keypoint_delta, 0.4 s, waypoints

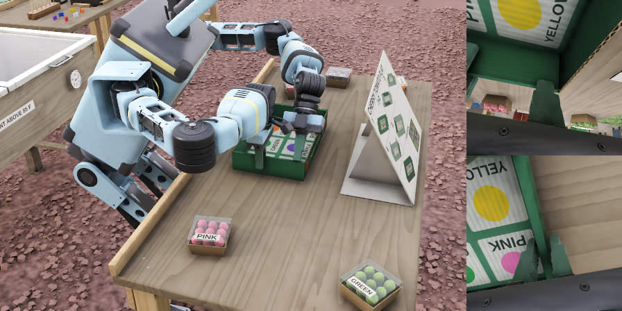R 51 796 1229, 0 100 -1, -33 -1 -94, 17. L 153 765 1203, -20 80 -57, 94 -1 -35, 0. Base. Camera 1636, -2 53 85, 100 4 0

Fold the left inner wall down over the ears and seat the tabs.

R502501498500501501500501501 L509485505500507511500506511 B500500500
